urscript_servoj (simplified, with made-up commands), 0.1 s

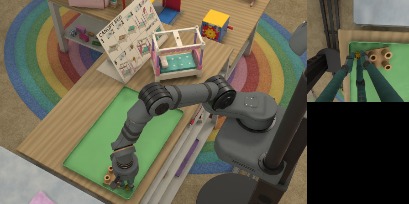R joints -18 -40 58 97 -7 28 95, 417 385 31, 0 1 -100, 70 71 1, 22. Torso joints 785. Base. Camera -39 952 1496, 31 -54 -78, -87 -49 -1
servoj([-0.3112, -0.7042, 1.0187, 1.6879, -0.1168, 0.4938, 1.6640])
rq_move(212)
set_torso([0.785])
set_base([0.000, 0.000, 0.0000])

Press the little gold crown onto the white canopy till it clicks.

rq_move(235)
